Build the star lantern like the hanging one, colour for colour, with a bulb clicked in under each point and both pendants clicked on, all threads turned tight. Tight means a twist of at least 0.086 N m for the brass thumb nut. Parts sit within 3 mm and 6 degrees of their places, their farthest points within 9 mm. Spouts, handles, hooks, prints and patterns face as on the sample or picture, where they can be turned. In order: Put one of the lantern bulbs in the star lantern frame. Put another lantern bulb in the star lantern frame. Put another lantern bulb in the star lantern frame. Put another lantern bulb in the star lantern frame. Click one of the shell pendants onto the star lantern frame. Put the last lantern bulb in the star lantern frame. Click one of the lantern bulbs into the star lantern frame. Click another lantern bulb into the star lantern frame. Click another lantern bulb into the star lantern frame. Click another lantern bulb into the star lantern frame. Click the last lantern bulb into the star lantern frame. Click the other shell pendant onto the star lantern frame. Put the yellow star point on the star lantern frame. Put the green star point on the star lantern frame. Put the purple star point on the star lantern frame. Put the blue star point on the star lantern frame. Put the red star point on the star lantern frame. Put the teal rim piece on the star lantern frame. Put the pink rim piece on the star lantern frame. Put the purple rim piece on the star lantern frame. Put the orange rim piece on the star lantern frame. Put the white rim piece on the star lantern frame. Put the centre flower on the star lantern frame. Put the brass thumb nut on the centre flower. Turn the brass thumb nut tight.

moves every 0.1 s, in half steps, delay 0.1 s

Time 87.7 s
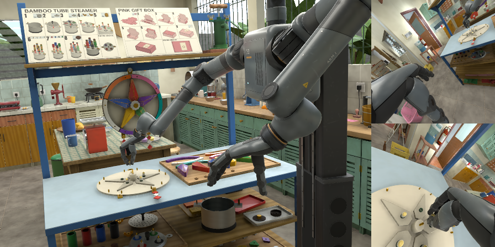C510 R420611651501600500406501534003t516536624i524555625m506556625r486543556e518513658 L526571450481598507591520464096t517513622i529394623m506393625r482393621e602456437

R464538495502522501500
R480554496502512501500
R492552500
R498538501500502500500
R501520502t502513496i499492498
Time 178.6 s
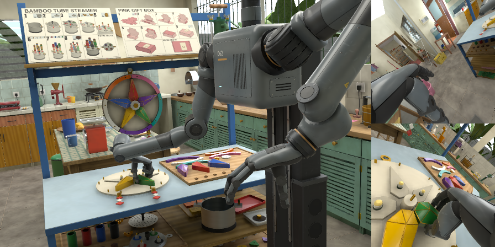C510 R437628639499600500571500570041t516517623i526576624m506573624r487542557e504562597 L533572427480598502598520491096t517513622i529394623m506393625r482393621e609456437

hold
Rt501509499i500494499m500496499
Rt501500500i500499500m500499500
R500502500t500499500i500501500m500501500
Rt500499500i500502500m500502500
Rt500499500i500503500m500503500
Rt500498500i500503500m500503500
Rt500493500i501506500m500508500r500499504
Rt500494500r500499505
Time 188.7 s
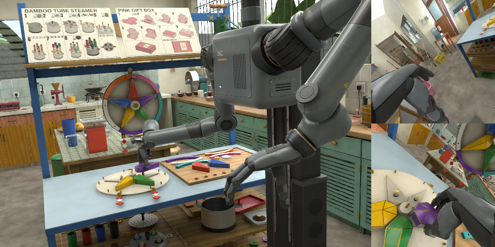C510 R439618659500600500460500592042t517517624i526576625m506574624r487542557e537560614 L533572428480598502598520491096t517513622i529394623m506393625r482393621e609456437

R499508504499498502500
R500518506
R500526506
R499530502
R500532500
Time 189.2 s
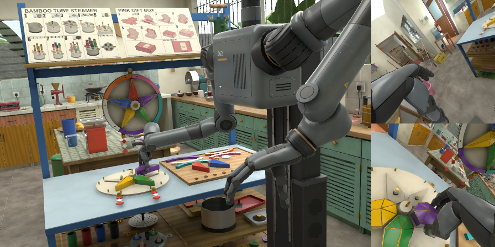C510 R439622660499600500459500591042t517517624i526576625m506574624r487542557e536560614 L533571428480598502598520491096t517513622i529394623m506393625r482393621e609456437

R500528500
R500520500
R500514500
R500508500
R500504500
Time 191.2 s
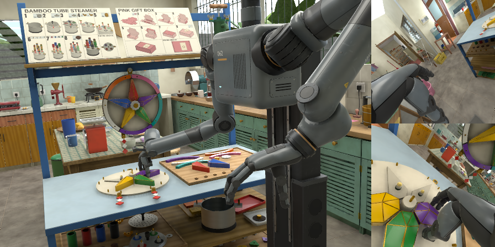C510 R439628659499600500459500591059t517509624i527584625m506584624r487541565e535561613 L533571428480598502598520491096t517513622i529394623m506393625r482393621e609456437

R500484500r500500501
R500470500e509494511
R500452500
R502446501
R500448500
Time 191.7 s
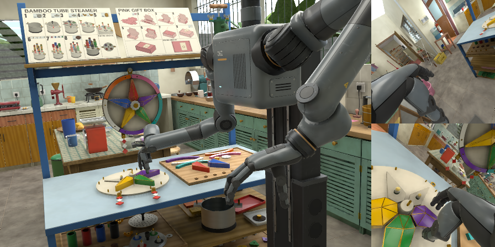C510 R439622659499600500459500591059t517508624i527584625m506584624r487540567e536560615 L533571428480598502598520491096t517513622i529394623m506393625r482393621e609456437

R500458500
R500474500
R500488500
R500494500
hold
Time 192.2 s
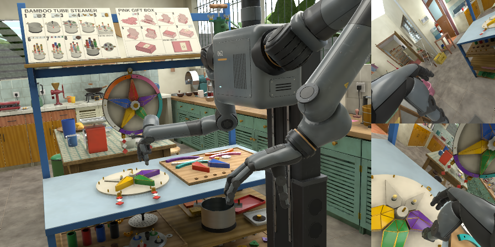C510 R439612659499600500459500591059t517508624i527584625m506584624r487540567e538559616 L533572428480598502598520491096t517513622i529394623m506393625r482393621e609456437

hold
hold
Re495506488
R498500501e489516461
Re480524442
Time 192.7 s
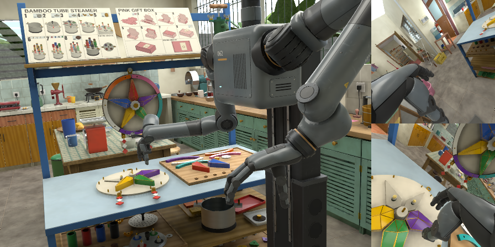C510 R439612659499600500459500591059t517508624i527584625m506584624r487540567e537560615 L533571428480598502598520491096t517513622i529394623m506393625r482393621e609456437

Re476524434
R501500498e475520436
Re483510459
hold
hold
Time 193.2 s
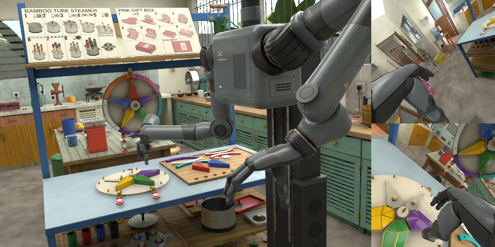C510 R438612659499600500459500591059t517508624i527584625m506584624r487540567e532565600 L532572427480598502598520491096t517513622i529394623m506393625r482393621e609456437

hold
hold
R506498502500496500500
R513496504500490500500e526494518
R525498507500482500500
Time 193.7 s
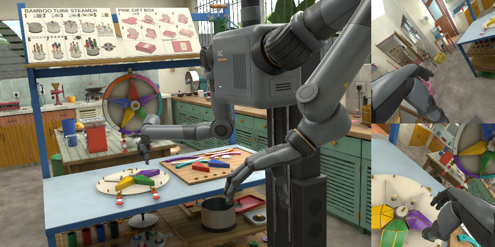C510 R439612660499600500457500590059t517508624i527584625m506584624r487540567e532565600 L532572427480598502598520491096t517513622i529394623m506393625r482393621e609456437

R538498511500474500500
R548500514498468499500
R552500515498464499500
R552498515499464502500
R552498515499464502500
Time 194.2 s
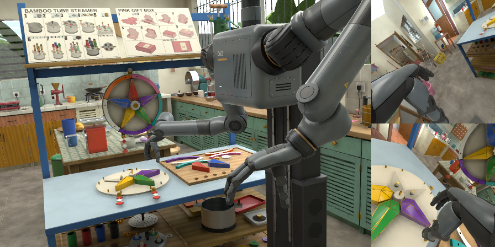C510 R451612663500600499434500575059t517508624i527584625m506584624r487540567e547561607 L533571428480598502598520491096t517513622i529394623m506393625r482393621e609456437

R551500517500462500500
R553500518500462500500
R553500518498464499500
R554500516498464499500e555436554
R552500515500464500500e550428557
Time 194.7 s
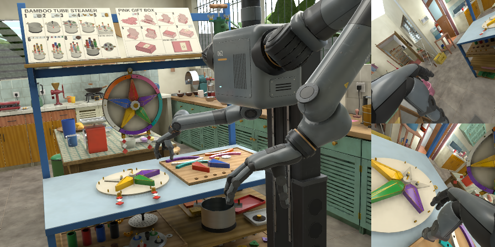C510 R465611668500600500412500548059t517508624i527584625m506584624r487540567e564549617 L533572428480598502598520491096t517513622i529394623m506393625r482393621e609456437

R554500516500464500500e542424554
R554500516498464499500e532436541
R553500518498464499500e522452525
R551500517498464499500e516466515
R550498515498462499500e510480507
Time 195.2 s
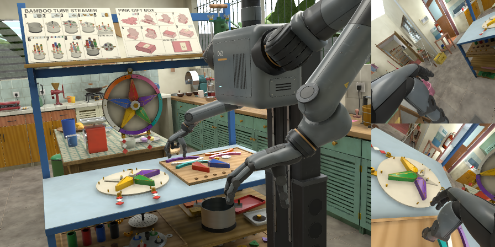C510 R480611673500600500401500516059t517508624i527584625m506584624r487540567e575532628 L533571428480598502598520491096t517513622i529394623m506393625r482393621e609456437

R552500514498462499500e508490502
R552500515499462502500e503498497
R551500517499462502500e498512491
R550498515500462500500e491524487
R552498515500462500500e487528488
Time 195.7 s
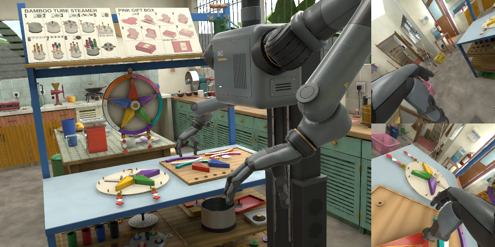C510 R494611677500600500402500480059t517508624i527584625m506584624r487540567e577530628 L533572428480598502598520491096t517513622i529394623m506393625r482393621e609456436

R552500515498464499500e483524493
R552502515499464498500e483518501
R551502517501462498500e486502512
R551500517500462500500
R553498518500464500500
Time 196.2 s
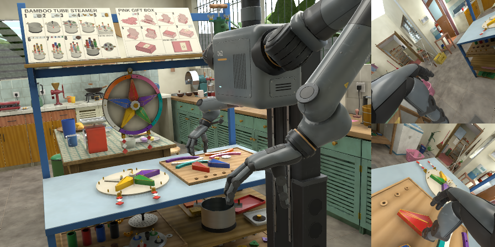C510 R508612681500600500415500448059t517508624i527584625m506584624r487540567e573535627 L533571428480598502598520491096t517513622i529394623m506393625r482393621e609456437

R553500518500464500500
R551500517500464500500
R552498515501464498500
R552500515501464498500
R545514516500468500500
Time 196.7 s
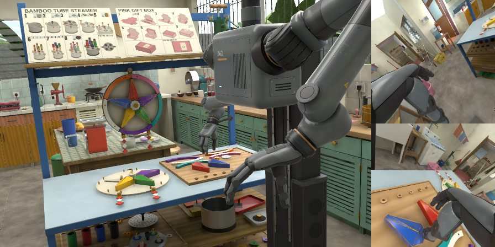C510 R523611686500600500437500422059t517508624i527584625m506584624r487540567e571530634 L533571428480598502598520491096t517513622i529394623m506393625r482393621e609456436

R538530513500472500500
R525546507501482498500
R511554505501492498500
R504544501
R500528500
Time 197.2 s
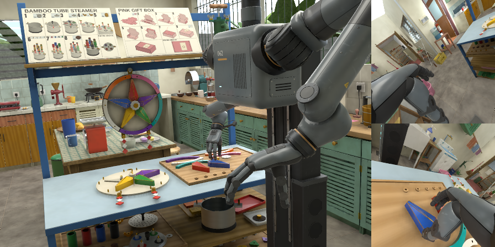C510 R530622688500600500452500412059t517508624i527584625m506584624r487540567e563532638 L533571428480598502598520491096t517513622i529394623m506393625r482393621e609456436

hold
hold
hold
R500500500
R500502500
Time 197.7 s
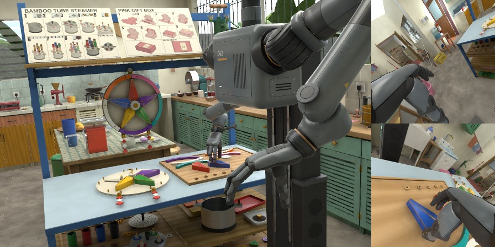C510 R530624688500600500452500412059t517508624i527584625m506584624r487540567e561533639 L533572428480598502598520491096t517513622i529394623m506393625r482393621e609456436

R500512500
R502522501
R502524501502500501500
R499520502
R500512500
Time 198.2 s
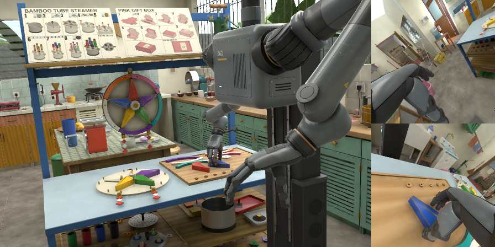C510 R530628688500600501452501412059t517508624i527584625m506584624r487540567e558535639 L533571428480598502598520491096t517513622i529394623m506393625r482393621e609456436

R498504499
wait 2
Rt500503500i500497500m500497500
Rt500505500i500495500m500495500
Rt500505500
Rt500505500i500495500m500495500
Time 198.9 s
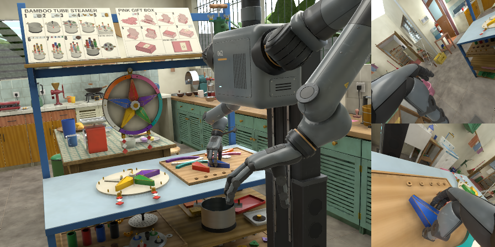C510 R530630688500600501452501412055t517511624i527582625m506582624r487540567e557535639 L533571428480598502598520491096t517513622i529394623m506393625r482393621e609456436

Rt500504500i500495500m500495500
Rt500504500i500495500
Rt500499500i500495500m500499500
Ri500495500m500501500
Rt500504500i500498500m500498500
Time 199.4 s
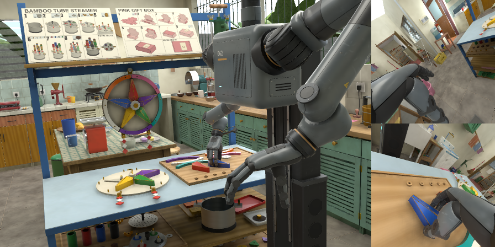C510 R530630688500600501452501412045t517514624i526575625m506577624r487540567e557535639 L533571428480598502598520491096t517513622i529394623m506393625r482393621e609456436

Rt501513498i500497499m500495499r500500497
Rt501519497i500494498m500491498
Rt501518497i499492498r500500497
Rt501517497i499489498m500489497r500500497
Rr500500497
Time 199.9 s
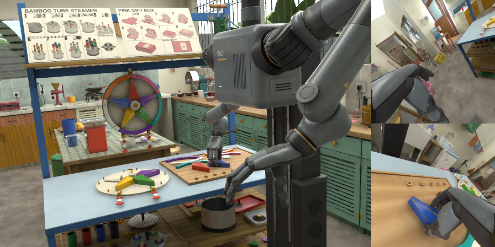C510 R530630688500600501452501412041t517518623i526573624m506576624r487540564e557535639 L533571428480598502598520491096t517513622i529394623m506393625r482393621e609456436

Rr500500497
Rt502518497i499491499m500490498r500500497
hold
Rr500501497
R500496500
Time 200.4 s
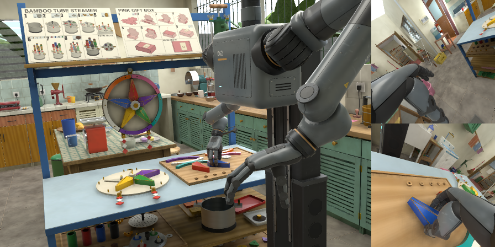C510 R530630688500600501452501412040t516517623i526572625m506575624r487540560e557535639 L533571428480598502598520491096t517513622i529394623m506393625r482393621e609456436

R500484500
R500470500r500501499
R500446500
R498426499500502500500
R487426494498508499500
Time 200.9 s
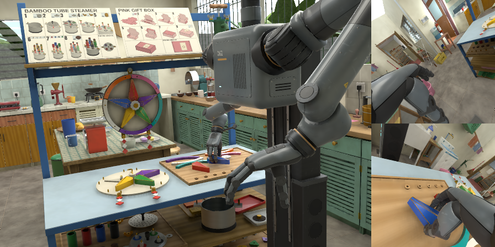C510 R530623688500600501452501412040t516517623i526572625m506575625r487542557e562533638 L532571428480598502598520491096t517513622i529394623m506393625r482393621e609456436

R471438491498516499500
R456464487500526500500
R443486483499534502500e511524470
R437498481499538502500e503536468
R437502481500538500500
